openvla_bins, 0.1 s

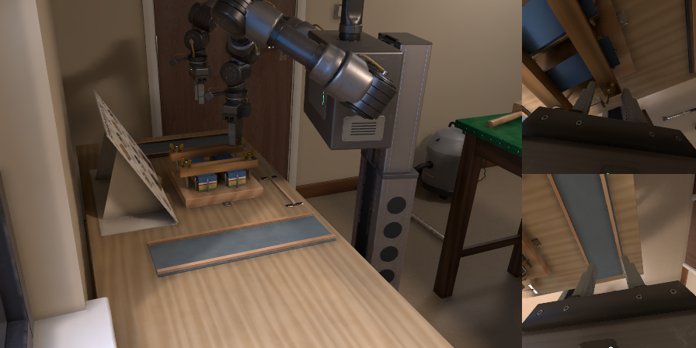R -222 -271 1762, -2 91 41, -34 -40 85, 44. L -78 -112 1530, -2 91 42, 30 -40 87, 47. Base. Camera 661, 2 -91 -42

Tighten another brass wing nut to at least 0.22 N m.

128 128 128 128 128 128 102 128 128 128 128 128 128 108 128 128 128
